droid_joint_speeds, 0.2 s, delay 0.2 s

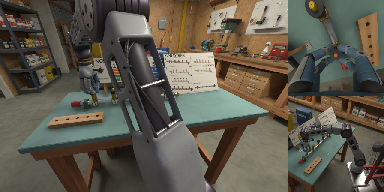R joints 8 26 79 -2 75 -132, 908 -93 102, 0 -3 -100, -56 83 -2, 8, tips 19 -12 145, 18 12 145, -18 12 145, -18 -13 145. Torso joints 225. Base. Head -47 27. Camera 312 123 366, 61 -65 -46, -73 -68 0

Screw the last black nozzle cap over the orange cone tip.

[0.01, 0.05, -0.08, 0.01, 0.10, 1.92, 1.00, 0.000, 0.000, 0.000, 0.000, 0.000, 0.000, 0.000, 0.000, 0.000, 0.000, 0.000, 0.000, 0.000, 0.000, 0.000, 0.00, 0.00, 0.00]
